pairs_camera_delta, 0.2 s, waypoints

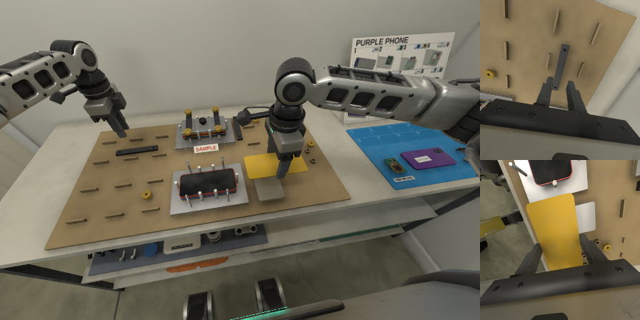R 92 3 464, 1 64 77, -17 -75 63, 73. L -361 -93 556, 0 64 77, -20 -75 63, 27. Base. Head -10 50. Camera 475, 0 -64 -77

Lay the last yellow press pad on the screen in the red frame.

R: position x=-60 y=+2 z=-6 rotation rx=+0.1 ry=-0.3 rz=+0.2 grip=-11 | L: position x=+0 y=+0 z=+0 | base forward=+0 left=+0 turn_left=+0.0
